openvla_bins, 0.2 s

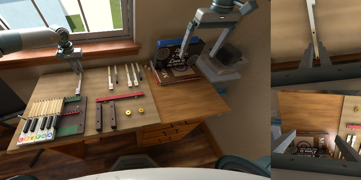R 269 -155 489, 0 61 79, -100 6 -5, 128. L -371 -116 754, 0 61 80, -98 15 -12, 19. Base. Camera 576, 0 -61 -79

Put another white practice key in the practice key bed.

128 128 128 128 128 128 255 128 130 130 128 128 128 37 128 128 128
